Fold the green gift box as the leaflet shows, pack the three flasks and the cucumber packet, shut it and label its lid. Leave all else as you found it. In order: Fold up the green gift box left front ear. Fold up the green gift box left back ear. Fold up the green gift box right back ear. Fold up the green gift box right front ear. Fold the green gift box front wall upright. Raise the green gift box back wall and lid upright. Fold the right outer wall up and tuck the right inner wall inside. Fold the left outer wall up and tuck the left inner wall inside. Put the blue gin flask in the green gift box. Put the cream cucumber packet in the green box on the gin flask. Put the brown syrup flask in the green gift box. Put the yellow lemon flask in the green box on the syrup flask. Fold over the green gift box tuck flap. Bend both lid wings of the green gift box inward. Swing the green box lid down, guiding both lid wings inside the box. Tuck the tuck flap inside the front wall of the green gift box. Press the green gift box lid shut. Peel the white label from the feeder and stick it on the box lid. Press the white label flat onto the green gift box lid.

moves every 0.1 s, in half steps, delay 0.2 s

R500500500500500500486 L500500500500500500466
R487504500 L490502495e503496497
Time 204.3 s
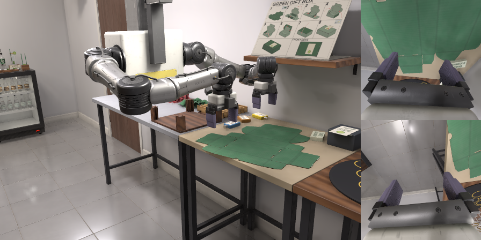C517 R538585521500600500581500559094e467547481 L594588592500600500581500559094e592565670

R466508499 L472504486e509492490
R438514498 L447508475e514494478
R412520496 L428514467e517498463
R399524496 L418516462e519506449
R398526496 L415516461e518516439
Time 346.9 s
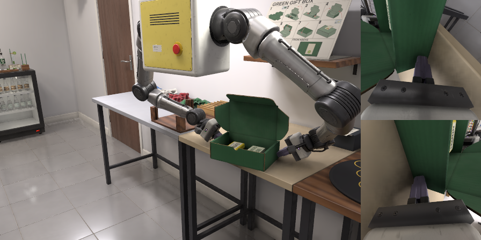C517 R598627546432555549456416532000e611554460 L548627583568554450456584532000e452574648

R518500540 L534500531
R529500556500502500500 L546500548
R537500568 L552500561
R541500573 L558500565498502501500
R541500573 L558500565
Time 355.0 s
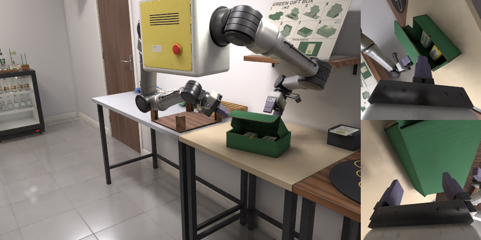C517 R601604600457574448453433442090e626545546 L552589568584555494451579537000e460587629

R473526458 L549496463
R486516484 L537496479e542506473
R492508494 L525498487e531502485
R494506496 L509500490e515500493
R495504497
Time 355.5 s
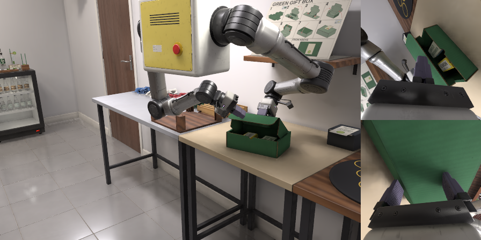C517 R593610591461575447455434440090e627549540 L566588558584555494451579537000e476591618

hold
hold
L500526506
L501552510
L502552512e485498513
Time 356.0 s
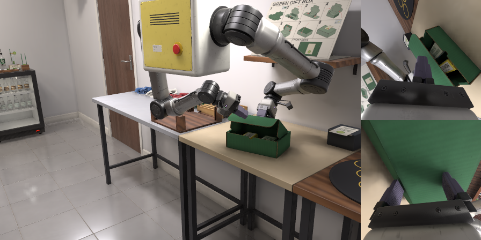C517 R592610590460575447455434440090e627549539 L567588557584555494451579537000e477591617

L504540511e494496515
L511532513e498496513
L515530518e500496513
L516526524e504494518
L520520527
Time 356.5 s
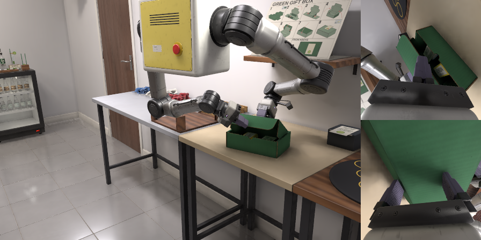C517 R592610590460575447455434440090e627549539 L568599560584555494451579537000e474590620

L520514529
L520508527
L516506522
L511502515
L505502509
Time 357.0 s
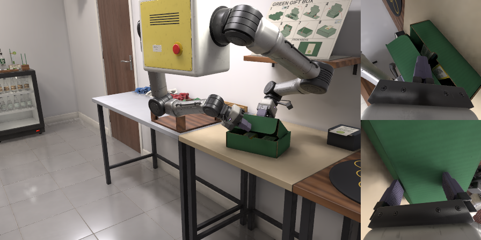C517 R592610590460575447455433440090e627549539 L573605566583555494451579537000e475589624

hold
hold
hold
R497506499512500492500 L499512498
R495512497523500482500 L498522494e498502494
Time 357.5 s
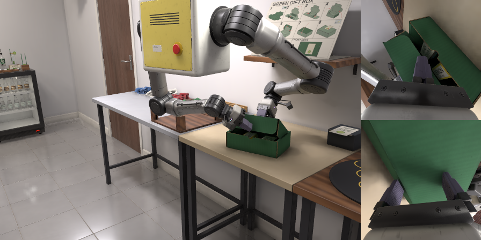C517 R592610590460575447455433440090e627549539 L574605567583555494451579537000e476588625

R494516494528500478500 L495522491
R494514494530500477500 L492516490
R494514494529500480500 L485510482
R494514494524500484500 L482500477501500502500
R496512495518500485500 L485486486497508511500
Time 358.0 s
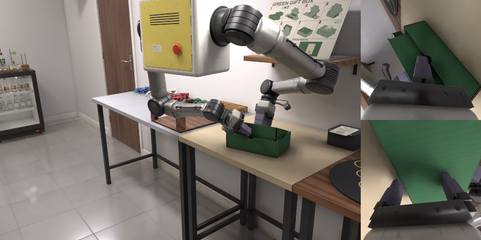C517 R591612590474590465446456428089e630548533 L573610565583555494451579537000e474589624

R497504497513500489500 L489474499495518523500e537484547
R503486503505500496500 L493470511494524527500
R513468506500500500460 L496476514495524529500
R536462494514502485460 L510486524493524530500
R560464478531504466460 L529494537493522530500
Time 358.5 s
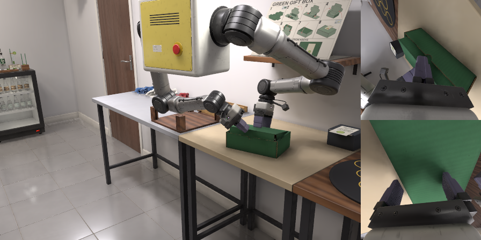C517 R591612590481595475443469424090e631548528 L569605564572567481444572541000e479587629

R571470468541506459500 L545502546493520530500
R573478467543506458460 L548510547493518530500e568450553
R574488469541506459460 L529522530496512518500e540468531
R575496471541506459460 L507528508e508494504
R573506467541506459466 L494530494e493508492
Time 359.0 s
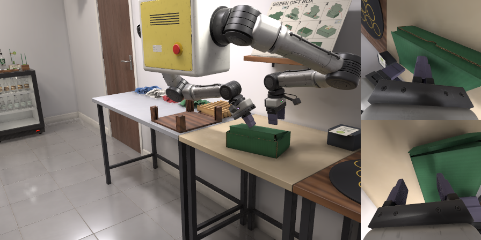C517 R608604583513599506436513424062e638540512 L579605575547582466435558549000e496576645

R576514468540506457500 L494528494e493508492
R579516471542508456500 L497526497
R578516470542506456500 L497524497
R578518468542506456500 L497520499
R578516468542506456500e477516455 L497516499
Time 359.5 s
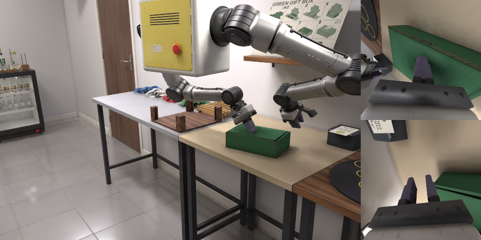C517 R629606575550577540447563443024e636539489 L578613574546582465435558549000e496576644

R576516468543506458500e478518467 L497512499
R575516466541506459500
R574520469540506457500
R570522475540506457500
R554522484535506465500
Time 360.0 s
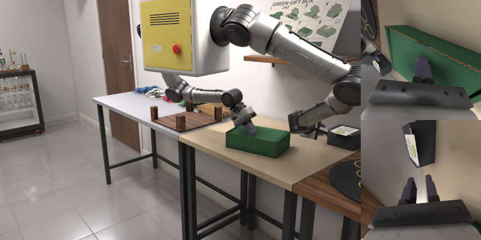C517 R650610566575532558477595477024e629543477 L578614574547581465435558549000e495577644

R537518492525504475500
R520510497513502487500
hold
hold
hold
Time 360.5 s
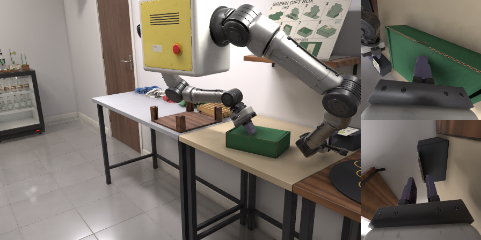C517 R661615563580500559500600500024e624553481 L578614574547581465435558549000e495577644

R511500507
R522500516e508500518
R530500521e508500525
R531500523500500500476e506502523
R523500518e504502518
R515500512
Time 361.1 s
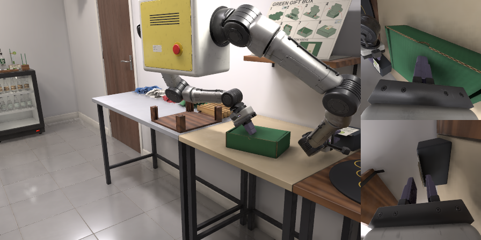C517 R665615566581500559500600500024e626553484 L578614574547581465435558549000e495577644

hold
hold
R499500498
hold
hold
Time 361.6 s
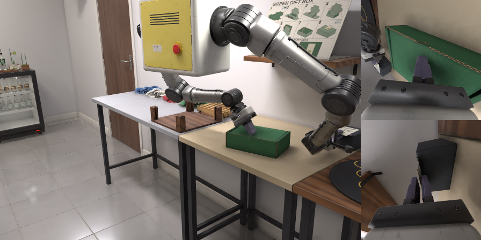C517 R669615569581500559500600500004e626554487 L578614574547581465435558549000e495576644

hold
hold
R491498492 L497498499
R478492484 L498484501501502502500
R454476469496500506500 L496466514501512504500
R439458462492500509500 L498454530504524505500
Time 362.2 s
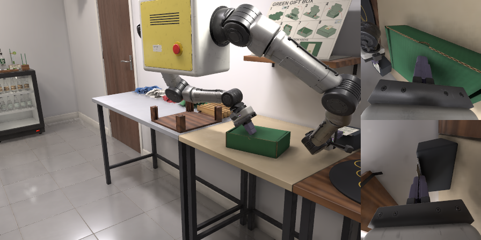C517 R668614569581500559500600500000e626554486 L578614574546582465435558550000e495576644

R431450464494498508500 L506452538504530505500
R422452469496494506500 L511458532504532505500e537444549
R414456476495490504500 L521466525503532503500e546448535
R411458481497488503500 L537472517503530503500e553454520
R413458485497488503500 L556480509503530503500
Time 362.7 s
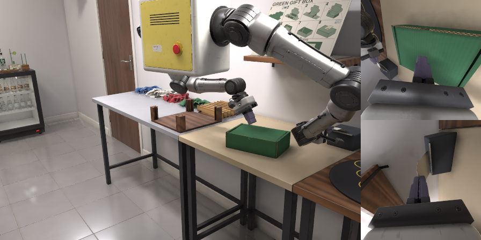C517 R652604560579508560494600495000e626545472 L579603581535584459445554564000e502566654

R411460486497488503500e497482478 L564486502503530501500
R408468491497488503500e496494487 L554492499503524501500
R404476498497488503500e492508494 L538496500503518501500
R401490508497488505500e489524506 L519500500
R403504518497488505500
